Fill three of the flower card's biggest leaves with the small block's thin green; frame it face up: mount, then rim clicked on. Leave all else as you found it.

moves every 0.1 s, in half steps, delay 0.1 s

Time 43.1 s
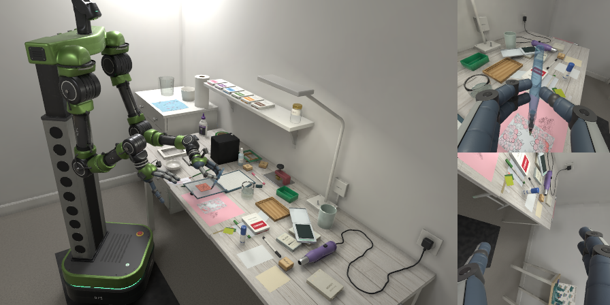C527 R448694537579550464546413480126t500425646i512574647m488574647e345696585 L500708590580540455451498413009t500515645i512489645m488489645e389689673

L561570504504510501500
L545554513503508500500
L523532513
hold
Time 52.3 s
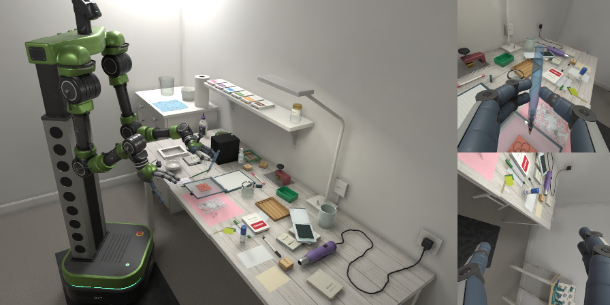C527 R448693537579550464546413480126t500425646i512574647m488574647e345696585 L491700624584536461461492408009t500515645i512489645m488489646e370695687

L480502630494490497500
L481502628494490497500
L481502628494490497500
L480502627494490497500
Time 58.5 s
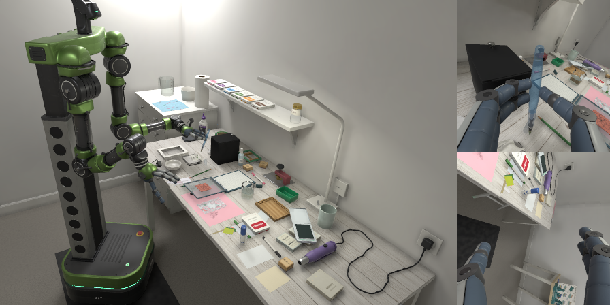C527 R448693537579550464546413480126t500425646i512574647m488574647e345696585 L475710705593528476481481404009t500515645i512489645m488489646e354696689

hold
hold
hold
hold
L499502501
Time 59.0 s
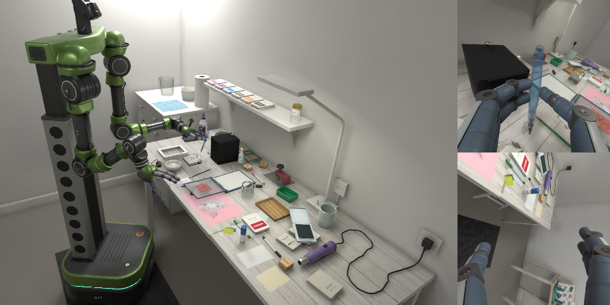C527 R448693537579550464546413480126t500425646i512574647m488574647e345696585 L475710703593527475480481404009t500515645i512489645m488489646e354696689

L500502503
hold
hold
hold
L502500453503504500500
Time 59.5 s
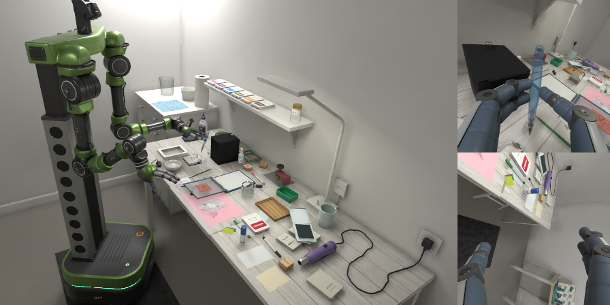C527 R448693537579550464546413480126t500425646i512574647m488574647e345696585 L475710704593527475480481404009t500515645i512489645m488489646e354696689

L506500406506508503500
L506500371506510503500
L507500364506510503500
L507500364507510501500
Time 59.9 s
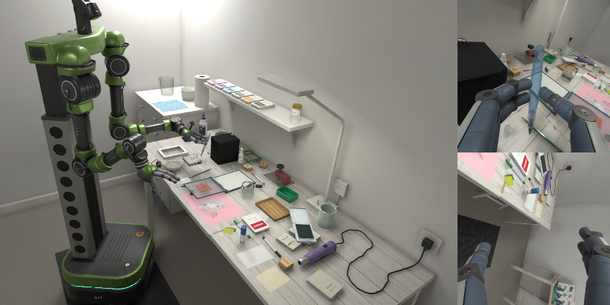C527 R448693537579550464546413480126t500425646i512574647m488574647e345696585 L477710688592529472476483404009t500515645i512489645m488489646e351696688

L507500364507510501500
L507500364507512501500
L507500364506512503500
L507500364506512503500
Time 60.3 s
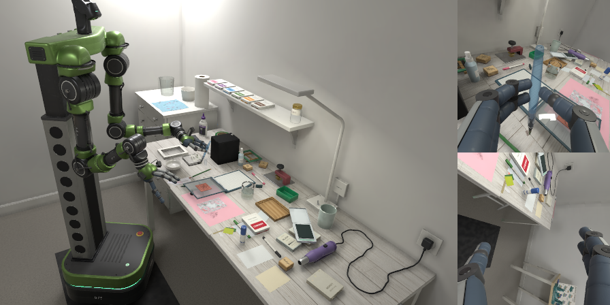C527 R448693537579550464546413480126t500425646i512574647m488574647e345696585 L479710664589531468471487405009t500515645i512489645m488489646e348696690

L507500364506512503500
L507500364506512503500
L507500364506512503500
L507500364506512503500
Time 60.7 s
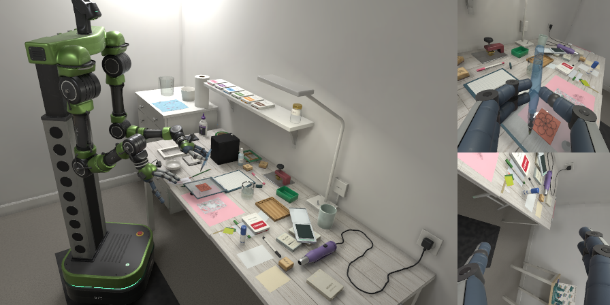C527 R448693537579550464546413480126t500425646i512574647m488574647e345696585 L480710640587534464465490407009t500515645i512489645m488489646e352696692

L508500365506512503500
L508500365506510503500
L508500365506510503500
L508500365507512501500
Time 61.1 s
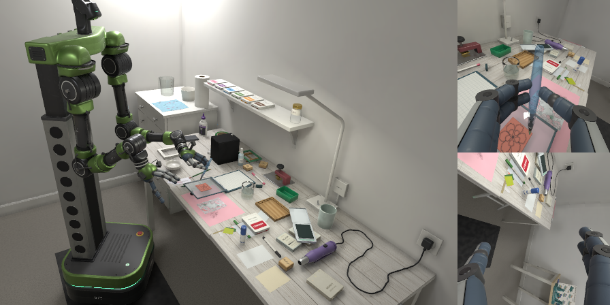C527 R448693537579550464546413480126t500425646i512574647m488574647e345696585 L482710616584537460459493409009t500515645i512489645m488489646e362696689

L510500366507512501500
L517508370507514501500
L532520381506514503500
L555542415506516503500
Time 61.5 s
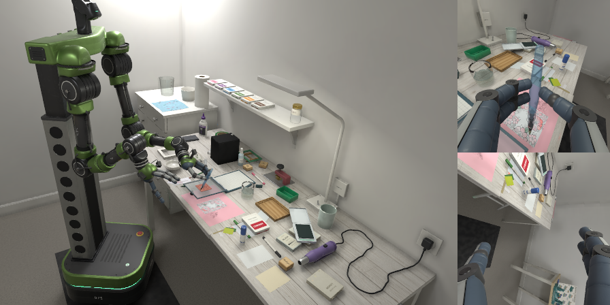C527 R448693537579550464546413480126t500425646i512574647m488574647e345696585 L485711592580540456453497412009t500515645i512489645m488489646e374694680

L573558455506514503500
L572558492504512501500
L557546511503508500500
L530528514
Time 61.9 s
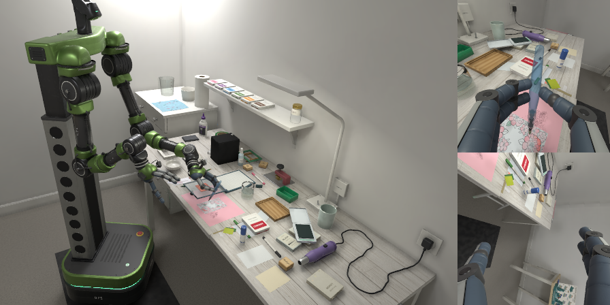C527 R449694537579550464546413480126t500425646i512574647m488574647e345696585 L497720583576542451446499416009t500515645i512489645m488489646e389688671

hold
hold
L499500501
hold
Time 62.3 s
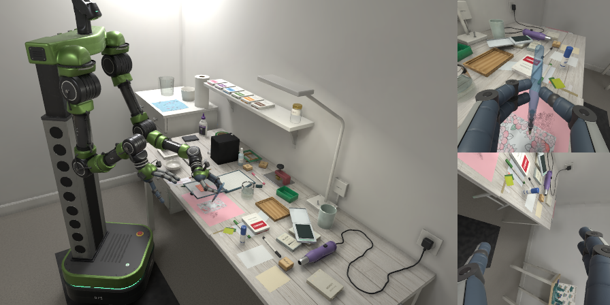C527 R448693537579550464546413480126t500425646i512574647m488574647e345696585 L500723585576542450445500417009t500515645i512489645m488489646e393686670

L499502501
L496512504
L490526508501502501500
L486538509
L485540511
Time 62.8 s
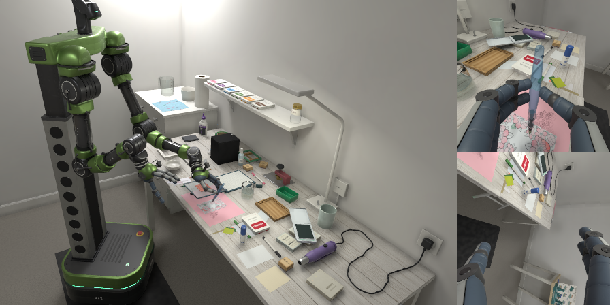C527 R448694537579550464546413480126t500425646i512574647m488574647e345696585 L499724585575542450445500417009t500515645i512489645m488489646e393686670

L486534509
L489526509
L493516507
L496508507
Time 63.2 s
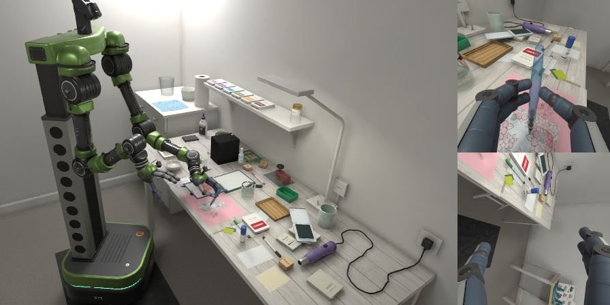C527 R448694537579550464546413480126t500425646i512574647m488574647e345696585 L497731587575543450444500417009t500515645i512489645m488489646e392687671

L496502504
L493500502
L494500497
hold
